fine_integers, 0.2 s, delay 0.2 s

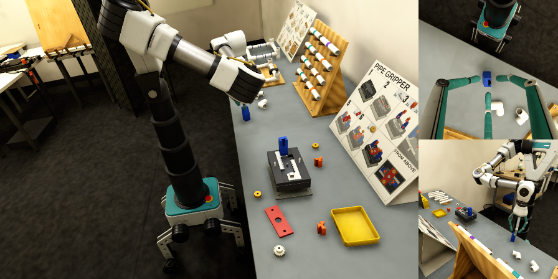R 355 83 83, 1 0 -100, 11 99 0, 44, tips 0 -29 200, 25 14 200, -25 14 200. Base. Camera 251 -1018 740, -7 80 -59, 98 -6 -19
35455,8257,8323,1742,31317,58,4394,0,-2852,19957,2467,1389,19979,-2455,1401,19976,0,0,0

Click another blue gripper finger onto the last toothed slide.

35395,8036,6787,1736,31321,40,4387,0,-2860,19955,2387,1441,19938,-2448,1343,19947,0,-6,0
